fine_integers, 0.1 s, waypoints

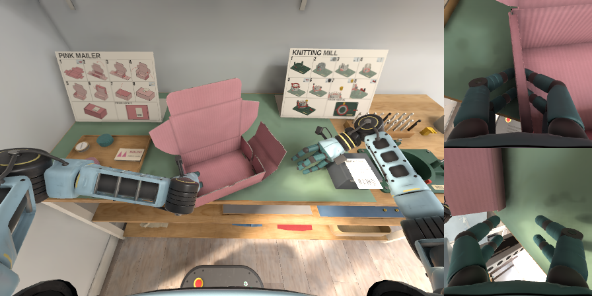R 462 -280 864, -16 75 -65, 23 -61 -76, 54, tips 19 -36 131, 19 35 131, -19 35 131, -19 -35 131. L 419 125 826, 59 16 -79, 27 -96 1, 3, tips 19 10 128, 19 -10 128, -19 -6 127, -19 13 128. Base. Head 0 51. Camera 129 -1 1371, 63 0 -78, 0 -100 0
46209,-28009,86386,-22469,-3526,656,5435,1860,-3557,13129,1857,3497,13108,-1857,3500,13105,-1857,-3504,13093,41924,12467,82636,-28753,-3998,-9769,327,1853,961,12782,1857,-986,12848,-1857,-642,12688,-1857,1288,12774,0,0,0,14,8890

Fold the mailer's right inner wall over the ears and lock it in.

47605,-28125,87114,-22308,-3012,54,5518,1860,-3600,13129,1857,3583,13107,-1857,3586,13104,-1857,-3590,13092,44860,12551,82630,-28895,-3172,-9940,0,1851,-895,11669,1757,1726,11077,-1957,1712,11036,-1957,-1605,10996,-16,-11,0,18,8890
